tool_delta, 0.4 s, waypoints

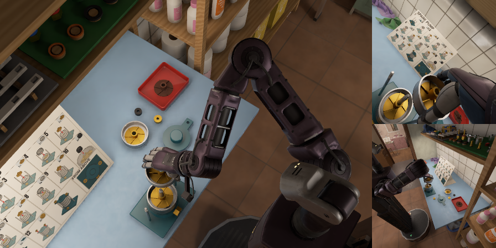R -56 1093 343, -7 100 3, -91 -8 40, 81, tips 12 -5 105, 18 94 102, 3 92 104, -11 89 103, -24 89 84. Base. Camera 1305, 1 91 41, 100 -1 0

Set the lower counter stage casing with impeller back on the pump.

R537487509501500500489t500537500i498478505m501482501r502493502l500500500 B500500500
